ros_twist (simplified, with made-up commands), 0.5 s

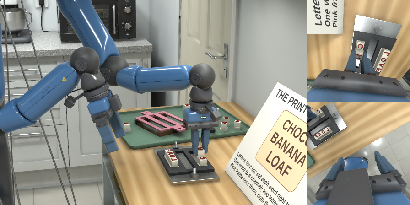R 404 -158 149, 34 6 -94, 17 -99 0, 94. L 588 56 59, 0 0 -100, -87 -49 0, 19. Base. Camera 866 -1338 661, -28 91 -31, 96 29 0

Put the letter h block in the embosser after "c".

right_twist: {linear: {x: 0.000, y: 0.000, z: 0.000}, angular: {x: 0.00, y: 0.00, z: 0.00}}
right_gripper: {position: 0.094}
left_twist: {linear: {x: 0.000, y: 0.000, z: -0.025}, angular: {x: 0.00, y: 0.00, z: 0.00}}
left_gripper: {position: 0.000}
cmd_vel: {linear: {x: 0.000, y: 0.000}, angular: {z: 0.000}}
